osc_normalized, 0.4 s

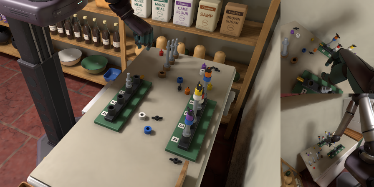R 461 92 226, 4 1 -100, 100 5 4, 11, tips 15 28 124, 15 65 126, 6 44 74, -10 41 66, -21 39 59. Base. Camera 870 -681 739, -36 66 -66, 88 48 0

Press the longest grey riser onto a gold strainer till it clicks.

[0.108, 0.536, 0.018, -0.008, 0.014, 0.000, 0.77, 0.000, 0.000, 0.000, 0.000, 0.000, 0.000, 0.000, 0.000, 0.000, 0.000, 0.000, 0.000, 0.000, 0.000, 0.000, 0.000, 0.000, 0.000]
